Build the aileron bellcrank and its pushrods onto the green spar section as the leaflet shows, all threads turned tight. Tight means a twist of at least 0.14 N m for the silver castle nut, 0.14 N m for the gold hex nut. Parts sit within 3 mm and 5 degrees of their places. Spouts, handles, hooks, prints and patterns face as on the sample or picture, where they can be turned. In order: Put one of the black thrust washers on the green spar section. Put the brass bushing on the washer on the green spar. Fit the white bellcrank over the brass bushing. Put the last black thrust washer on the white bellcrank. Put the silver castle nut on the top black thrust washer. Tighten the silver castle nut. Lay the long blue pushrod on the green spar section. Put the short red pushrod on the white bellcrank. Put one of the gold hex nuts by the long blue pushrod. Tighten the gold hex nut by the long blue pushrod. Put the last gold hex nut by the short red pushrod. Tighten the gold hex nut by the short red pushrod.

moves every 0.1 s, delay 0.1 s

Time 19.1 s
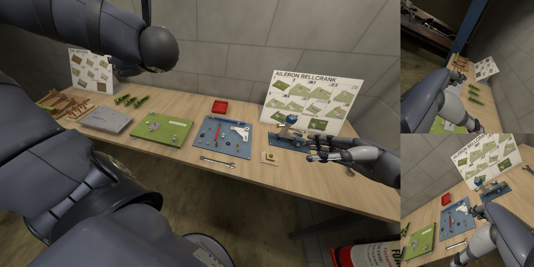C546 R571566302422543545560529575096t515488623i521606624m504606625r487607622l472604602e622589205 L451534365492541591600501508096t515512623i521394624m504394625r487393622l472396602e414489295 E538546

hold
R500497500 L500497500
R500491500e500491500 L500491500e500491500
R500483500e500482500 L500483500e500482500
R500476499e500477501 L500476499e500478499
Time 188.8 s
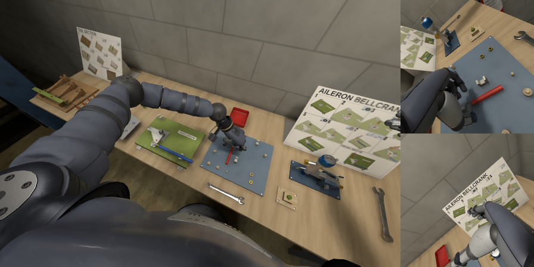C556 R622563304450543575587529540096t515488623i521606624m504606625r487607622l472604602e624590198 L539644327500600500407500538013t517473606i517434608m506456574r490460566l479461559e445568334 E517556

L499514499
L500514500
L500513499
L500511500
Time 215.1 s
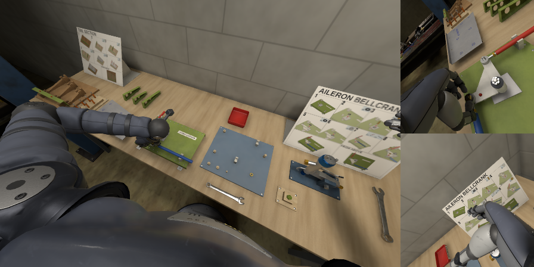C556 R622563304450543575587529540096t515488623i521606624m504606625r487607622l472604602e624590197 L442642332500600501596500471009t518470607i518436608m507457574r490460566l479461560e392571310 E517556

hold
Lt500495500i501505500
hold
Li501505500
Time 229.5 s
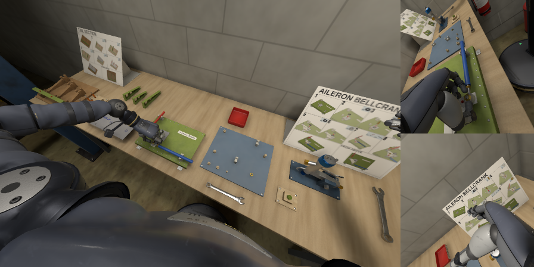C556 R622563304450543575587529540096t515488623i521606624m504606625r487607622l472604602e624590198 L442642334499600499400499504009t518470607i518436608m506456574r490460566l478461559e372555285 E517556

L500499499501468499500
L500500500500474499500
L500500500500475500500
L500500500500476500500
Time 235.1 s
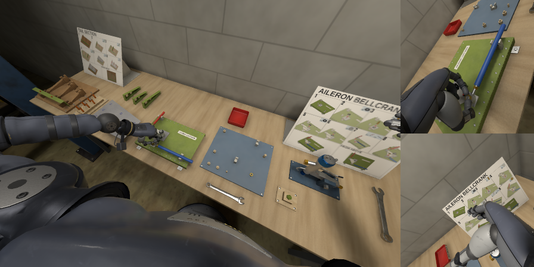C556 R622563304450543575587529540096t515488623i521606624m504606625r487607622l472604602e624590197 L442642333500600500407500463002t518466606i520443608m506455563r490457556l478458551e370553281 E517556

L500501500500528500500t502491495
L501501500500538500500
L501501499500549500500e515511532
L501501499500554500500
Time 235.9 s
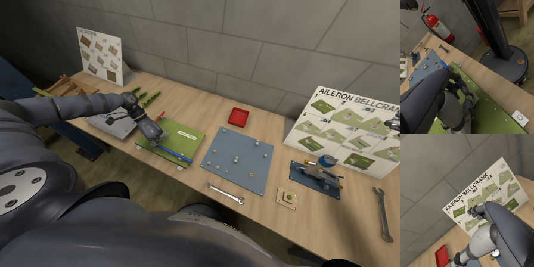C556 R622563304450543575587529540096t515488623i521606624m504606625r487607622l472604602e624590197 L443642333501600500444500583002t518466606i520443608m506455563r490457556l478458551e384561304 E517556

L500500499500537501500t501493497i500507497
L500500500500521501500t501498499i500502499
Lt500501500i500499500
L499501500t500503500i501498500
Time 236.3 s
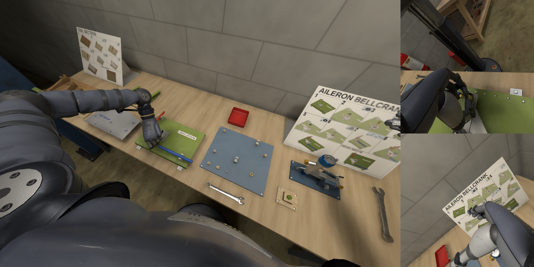C556 R622563304450543575587529540096t515488623i521606624m504606625r487607622l472604602e624590198 L443642333500600500476500597003t519466606i519442608m506455563r490457556l478458551e389561310 E517556

Lt499504500i500496500
Lt500505501i500495500
Lt500502500i500495500m500500501r500501501l500500501
Li499497500m500501505r500502504l500501504
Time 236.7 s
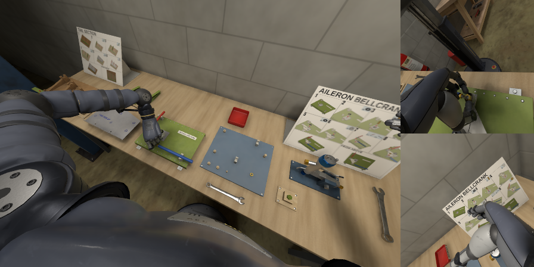C556 R622563304450543575587529540096t515488623i521606624m504606625r487607622l472604602e624590197 L443642333500600500475500597010t518471607i520437608m506455563r490457556l478458551e389561310 E517556

L500500500500498500500m500502507l501503504
L500500500500487500500t499499500i498500500m500501508r500502506l501501504
L500500501500472500500m500500506r500500504
L499500501500458500500r500500504l501500502
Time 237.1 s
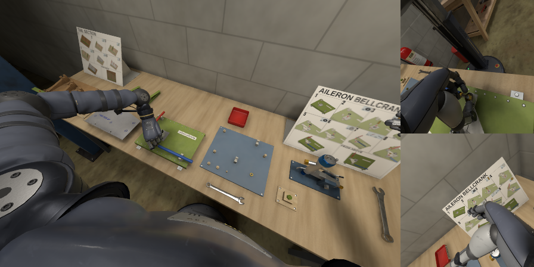C556 R622563304450543575587529540096t515488623i521606624m504606625r487607622l472604602e624590197 L443642333499600499456500590009t518471607i518436608m506457572r490459562l478460556e386561307 E517556

L499499501501450500500m500500502r500499503l500500502
L499499500501446500500r500500502
L499499500500445499500m500500501r500500502l500500502
L499500501500445499500
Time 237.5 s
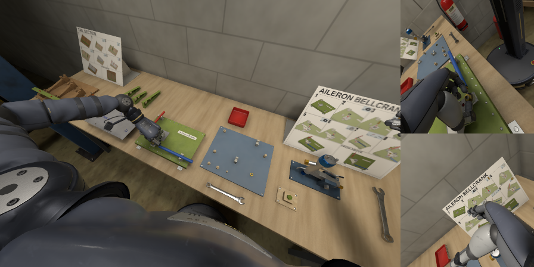C556 R622563304450543575587529540096t515488623i521606624m504606625r487607622l472604602e624590198 L443642333499600499406500534009t517470607i518436608m506457574r490459565l478460558e376557293 E517556

L499500501501447500500r500501501
L499499500501457500500r500501501l501500501
L500499500501468499500
L500500500501474499500
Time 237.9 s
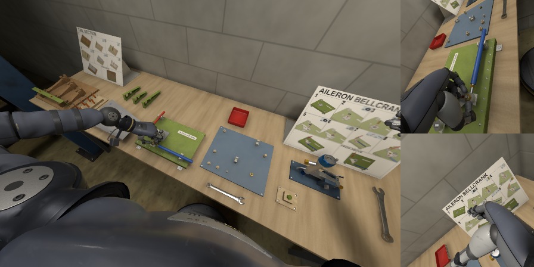C556 R622563304450543575587529540096t515488623i521606624m504606625r487607622l472604602e624590198 L442642334500600500405500470009t517470607i518436608m506457574r490460566l479461559e371553282 E517556

L500500500500475500500
L500500500500476500500
L500500499500477500500
L499500499500478500500
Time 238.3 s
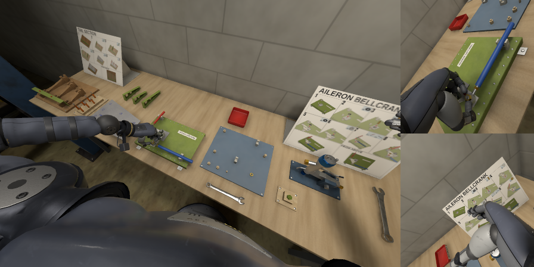C556 R622563304450543575587529540096t515488623i521606624m504606625r487607622l472604602e624590198 L442642333500600500421499439009t517470607i518436608m506457574r490460566l479461559e369551278 E517556

L500500500500478500500
L500500500500478500500
L500500500500474500500
L499500501500469500500
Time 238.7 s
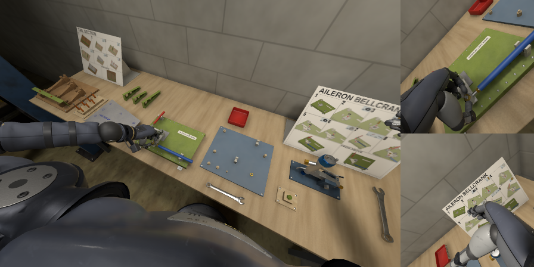C556 R622563304450543575587529540096t515488623i521606624m504606625r487607622l472604602e624590198 L442642333500600499446499416009t517470607i518436608m506457574r490460566l479461559e369552278 E517556

L499499501501465500500
L500499500501460500500
L500500500500452500500e515516534
L500500500500447500500
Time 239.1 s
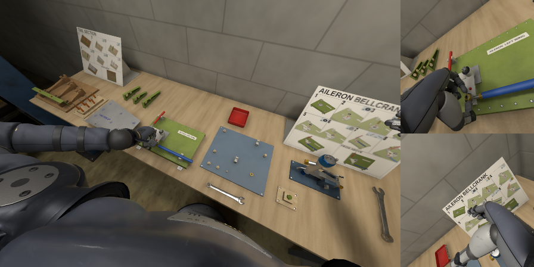C556 R622563304450543575587529540096t515488623i521606624m504606625r487607622l472604602e624590198 L442642333501600500503500400009t517470607i518436608m506457574r490460566l479461559e373557287 E517556

L500500500500445500500
L501501498499445500500
L500500498499445501500e536522540
L500500498499449501500
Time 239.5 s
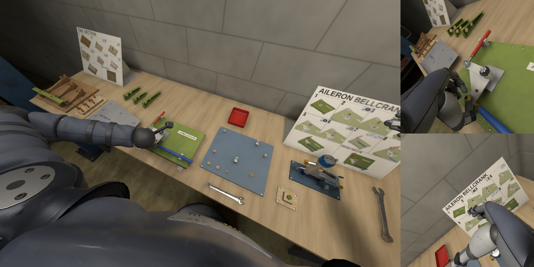C556 R622563304450543575587529540096t515488623i521606624m504606625r487607622l472604602e624590197 L441642333501600501575500434009t517470607i518436608m506457574r490460566l479461559e385567304 E517556

L501500499499457501500
L501501499499471501500
L501500500499487500500
hold
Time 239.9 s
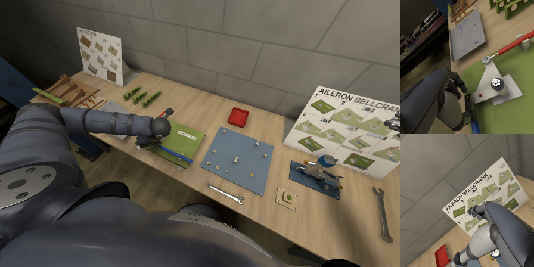C556 R622563304450543575587529540096t515488623i521606624m504606625r487607622l472604602e624590197 L442642332500600501596500472009t517470607i518436608m506457574r490460566l479461559e392571310 E517556

hold
Lt500495500i500505500
hold
Li501505500
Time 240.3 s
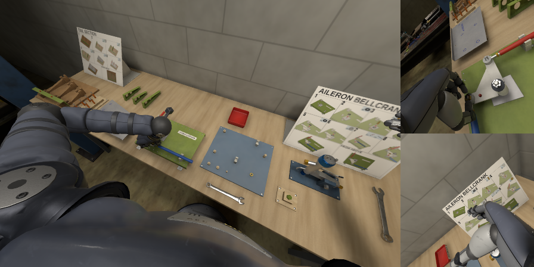C556 R622563304450543575587529540096t515488623i521606624m504606625r487607622l472604602e624590197 L442642332500600500596500472004t517467607i518439608m506457574r490460566l479461559e392571310 E517556

Li501506500
Lt500503500
Lt500501498i500502498
Lt501496497i501504496m500500498r500500498l500500498
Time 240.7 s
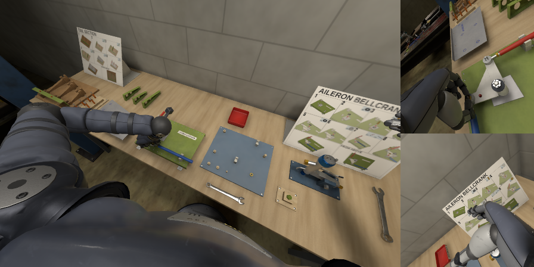C556 R622563304450543575587529540096t515488623i521606624m504606625r487607622l472604602e624590198 L442642333500600500596500472003t517468607i519443609m506457574r490460566l479461559e392571310 E517556

Lt501492496i501507495m500500497r500500497
Lt501492496m500500497l501500497
Lt501491496i502509496m500500497r500500497
Lm500500497r500500497l501499498
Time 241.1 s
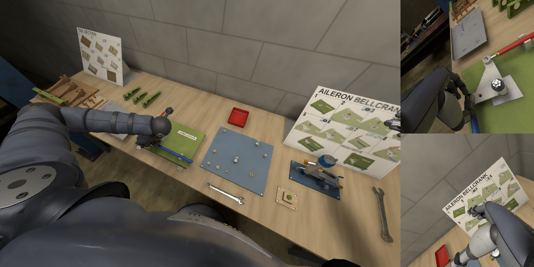C556 R622563304450543575587529540096t515488623i521606624m504606625r487607622l472604602e624590198 L442642332500600500596500472002t517466606i518442608m506457571r490460563l479460556e392571310 E517556

Li502510495m500500497l500500498
L500501500m500500497r500500497l500500498
L500501500500506500500t502486492i502514492m500500497l500500498
L499501500500518500500t503481489i503518488m500500497r500499497l500499498
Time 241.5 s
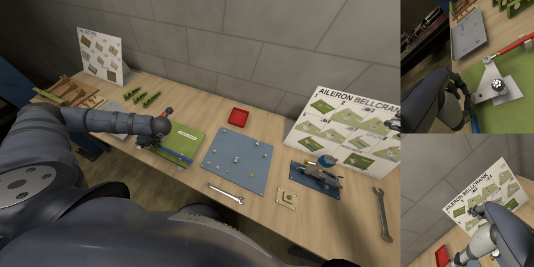C556 R622563304450543575587529540096t515488623i521606624m504606625r487607622l472604602e624590197 L442642332500600500595500469002t517466606i519443608m506456567r490460560l479460554e392571310 E517556

L499501500500532500500m500500497l500499498
L499501501500542500500t503480488i504519487r500499498l500499498e479484482
L499501501500548500500m500499498r500499498
L499501501500550500500
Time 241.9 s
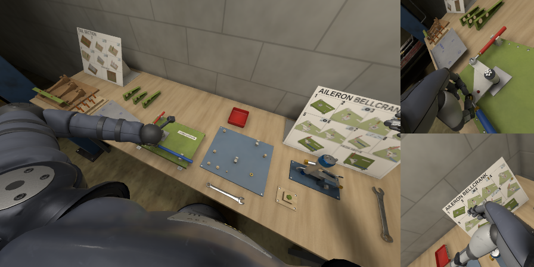C556 R622563304450543575587529540096t515488623i521606624m504606625r487607622l472604602e624590198 L442642333501600500563500422002t517466607i519443608m506456564r490459557l478459552e383565302 E517556

L500501501500550500500
L500501501500549500500m500499499r499499499l500499499
L500501501500550500500
L500501500500550500500
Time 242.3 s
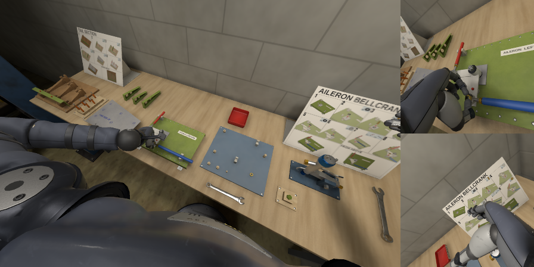C556 R622563304450543575587529540096t515488623i521606624m504606625r487607622l472604602e624590198 L442642333500600499495499400002t517466607i519443608m506455563r490458556l478458551e373556286 E517556

L500501500500544499500
L500501500500535499500
L500501500501529499500
L500501500501526500500
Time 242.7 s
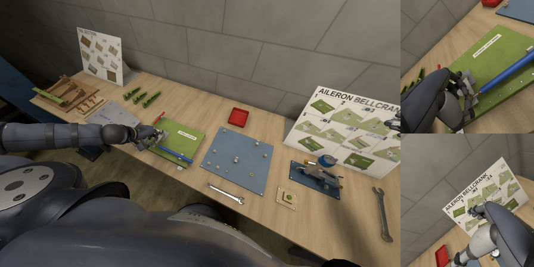C556 R622563304450543575587529540096t515488623i521606624m504606625r487607622l472604602e624590198 L442642333500600499443500418002t517466607i519443608m506455562r490458556l478458551e369552278 E517556

L500501500500525500500
L499501501500523500500
L499501501500522500500
L499501501500522500500
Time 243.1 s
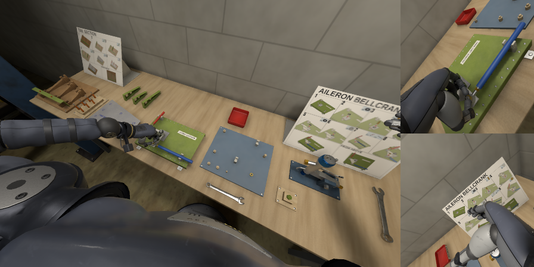C556 R622563304450543575587529540096t515488623i521606624m504606625r487607622l472604602e624590198 L442642333500600500418499442002t517466607i519443608m506455562r490458556l478458551e369552279 E517556

L500501500500524500500
L500501500500527500500
L501501500500528499500
L501501500500524499500
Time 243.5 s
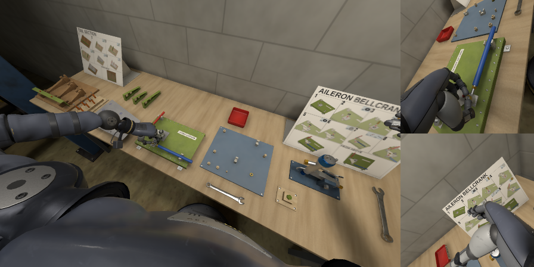C556 R622563304450543575587529540096t515488623i521606624m504606625r487607622l472604602e624590198 L442642333500600500403500476002t518466607i519443608m506455562r490458556l478458551e371553282 E517556

L501501500500519500500
L500501500500517500500
L500501500500516500500
L500501500500516500500
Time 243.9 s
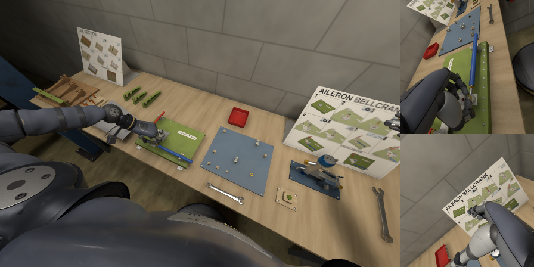C556 R622563304450543575587529540096t515488623i521606624m504606625r487607622l472604602e624590198 L442642334500600500400500502002t518466607i519443608m506455562r490458556l478458551e373555286 E517556

L500501500500517500500e505502512
L500501499500517500500
L500501499500516501500
L500501499500516501500
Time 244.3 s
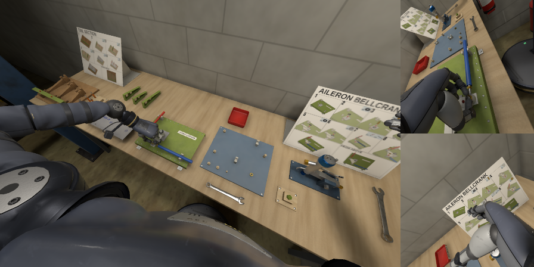C556 R622563304450543575587529540096t515488623i521606624m504606625r487607622l472604602e624590197 L443642333500600500403500525003t519467607i519443608m506455562r490458556l478458551e375556291 E517556

L500501499500514500500
L500501499499508500500
Lt499479486r500499500
L499501499500501501500
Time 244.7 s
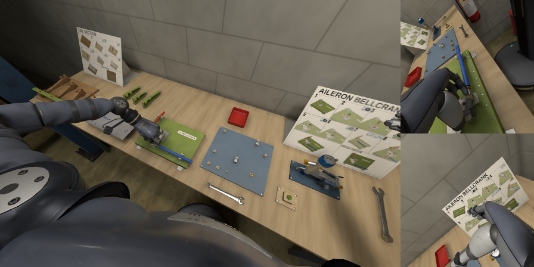C556 R622563304450543575587529540096t515488623i521606624m504606625r487607622l472604602e624590197 L443642333501600499407501537003t519467607i518442609m506455562r490458556l478458551e376558293 E517556

hold
hold
Lt500487493i502513493
Lt500498499i500503499
Lt500501500i500499500
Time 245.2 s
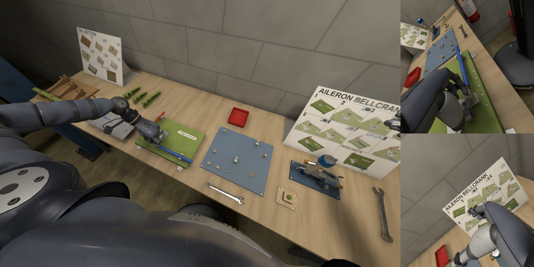C556 R622563304450543575587529540096t515488623i521606624m504606625r487607622l472604602e624590197 L443642333500600500407500537003t519467607i520442609m506455562r490457556l478458551e376557293 E517556

Lt500503501i499497500
Lt500504500i499496500
Lt500507501i499492499m500501502r500501501l500501501
Lt499504499i499493499m500501505r500500503l501503503
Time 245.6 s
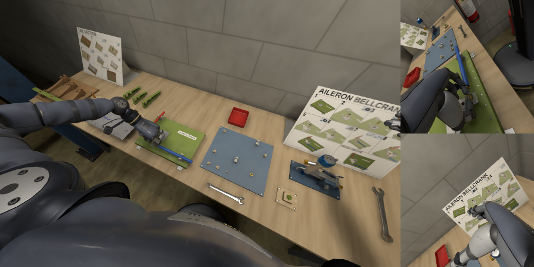C556 R622563304450543575587529540096t515488623i521606624m504606625r487607622l472604602e624590198 L443642333500600500407500538008t519470607i518439609m506455562r490457556l478458551e376558293 E517556

Lm500501506r500501504l500501504
Lm500500506r500500505l501502504
Lm500500506r500502505l501501505
Lm500500505r500500503l500500503
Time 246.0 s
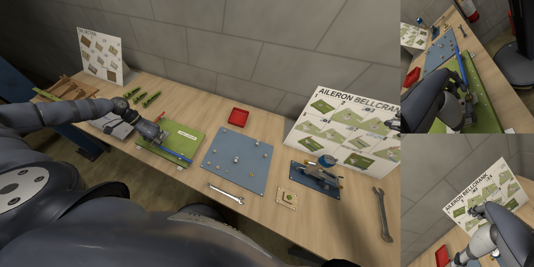C556 R622563304450543575587529540096t515488623i521606624m504606625r487607622l472604602e624590198 L442642333500600500407500538014t518473606i518433608m506456569r490458561l478460555e376558293 E517556

Lr500500502l500499503
L500498500m500500502r500500502l500500502
L500493500
L501489502
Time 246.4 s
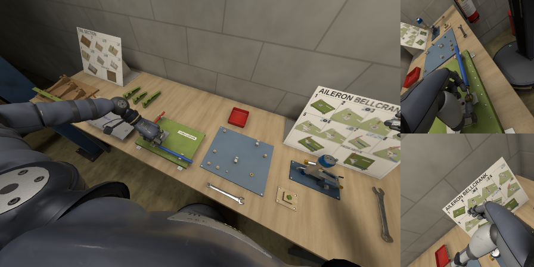C556 R622563304450543575587529540096t515488623i521606624m504606625r487607622l472604602e624590197 L443642333500600500407500538014t518473606i518433608m506456574r490459564l478460559e376557293 E517556

L502485506r500501501
L504485511
L507490517
L509495519
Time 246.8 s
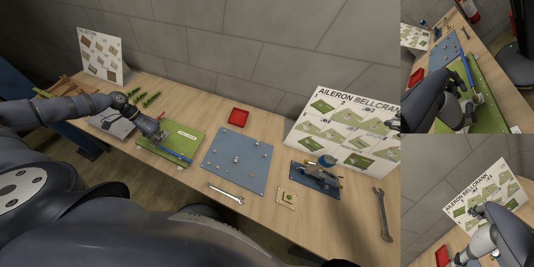C556 R622563304450543575587529540096t515488623i521606624m504606625r487607622l472604602e624590198 L444636337500600500407500537014t518473606i518433608m506456574r490460566l478461559e377557295 E517556

L507497516i500501500
L504499510
L502499504
hold
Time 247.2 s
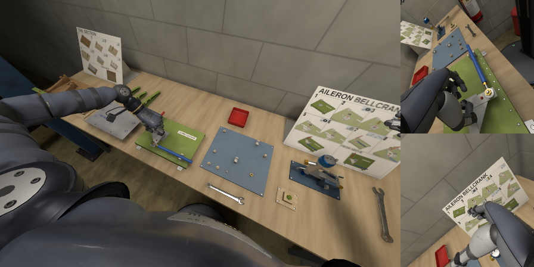C556 R622563304450543575587529540096t515488623i521606624m504606625r487607622l472604602e624590197 L446635342500600500407500538013t518473606i518434608m506456574r490460566l478461559e380558298 E517556

hold
hold
L506500497500498500500e501497502
L515500494500496500500
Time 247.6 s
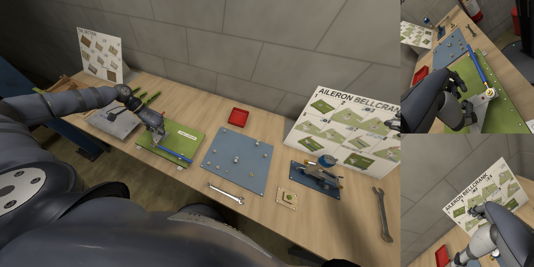C556 R622563304450543575587529540096t515488623i521606624m504606625r487607622l472604602e624590197 L447635342500600500407500537013t518473606i518434608m506456574r490460566l478461559e380558299 E517556

L528499489500493500500
L538499484500490500500
L545499482500488500500
L549499480500487499500
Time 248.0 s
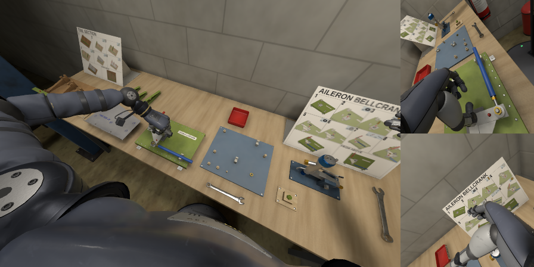C556 R622563304450543575587529540096t515488623i521606624m504606625r487607622l472604602e624590198 L460634337499600499403499526013t518473606i518434608m506456574r490460566l478461559e381558301 E517556

L550499479500487499500e514502517
L550500479500487500500
L550501480500486500500
L551502479500486500500
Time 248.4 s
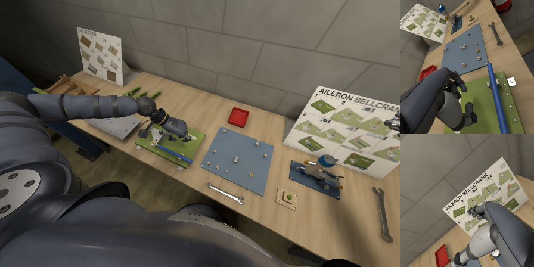C556 R622563304450543575587529540096t515488623i521606624m504606625r487607622l472604602e624590198 L482634329499600500400499507013t518473606i518434608m506456574r490460566l478461559e389560310 E517556

L550503479500486500500
L550503480500486499500
L550503481501486499500
L550504480501486499500
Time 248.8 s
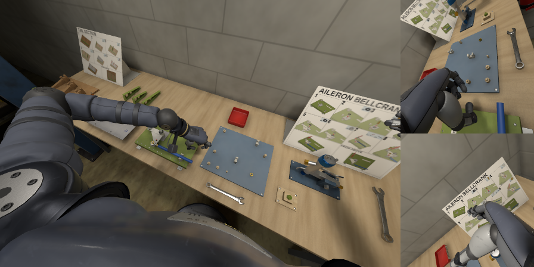C556 R622563304450543575587529540096t515488623i521606624m504606625r487607622l472604602e624590198 L503635320500600499401500487013t518473606i518434608m506456574r490460566l478461559e404569320 E517556

L550505480500486499500
L550505480500486500500e555532512
L550506481500486500500e559530507
L550507481501486500500e560530501
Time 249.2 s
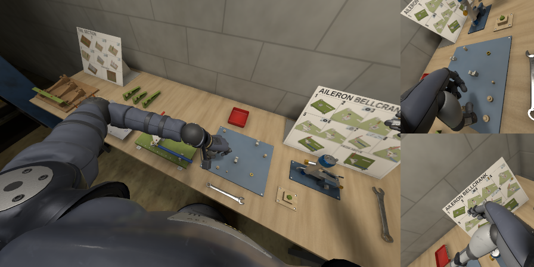C556 R622563304450543575587529540096t515488623i521606624m504606625r487607622l472604602e624590197 L525638311500600500405500468013t518473606i518434608m506456574r490460566l478461559e428583326 E517556

L550508480501486500500e561529496
L549508479500487499500e560526491
L545508481500488499500
L540507484501489500500
